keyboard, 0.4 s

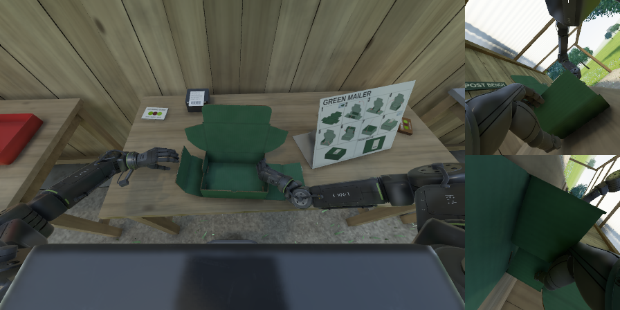R 126 592 325, -7 32 94, -100 -5 -5, 0, tips 12 33 103, 18 42 105, 4 42 105, -10 38 102, -23 40 92. L -235 556 305, 76 65 11, -64 76 -6, 64, tips 13 -1 104, 17 -78 105, 4 -77 105, -11 -78 102, -23 -79 90. Base. Head 0 58. Camera 1473, 0 85 53, 100 0 0

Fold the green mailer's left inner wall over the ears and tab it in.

L> d20 f3 s1
